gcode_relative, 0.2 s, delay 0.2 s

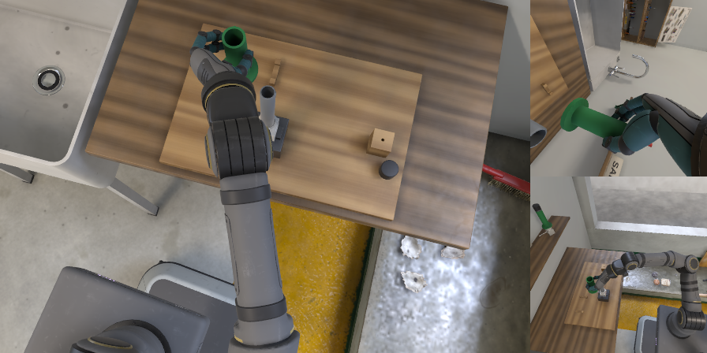R 558 -24 333, 82 -15 -56, 18 98 0, 27, tips 13 19 105, 20 58 105, 6 58 105. Base. Camera 259 -181 961, 22 8 -97, 35 -94 0

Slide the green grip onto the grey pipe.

G91 G1 X-4.8 Y-15.5 Z-9.8 A0.1 B-0.1 C-3.7 S11.9
